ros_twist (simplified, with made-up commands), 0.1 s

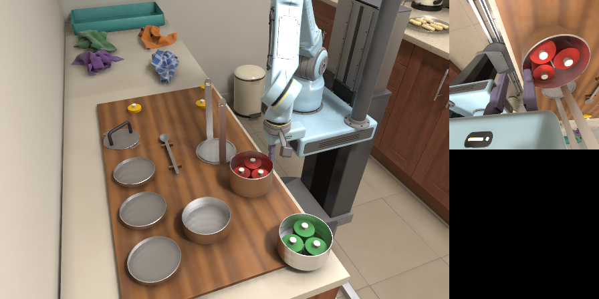R 367 354 962, 1 0 -100, 100 0 1, 26. Base. Camera 730 971 1544, -27 -74 -62, -94 34 0

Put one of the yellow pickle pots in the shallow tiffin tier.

twist: {linear: {x: -0.018, y: -0.239, z: -0.020}, angular: {x: 0.00, y: 0.00, z: 0.00}}
gripper: {position: 0.026}
cmd_vel: {linear: {x: 0.000, y: 0.000}, angular: {z: 0.00}}
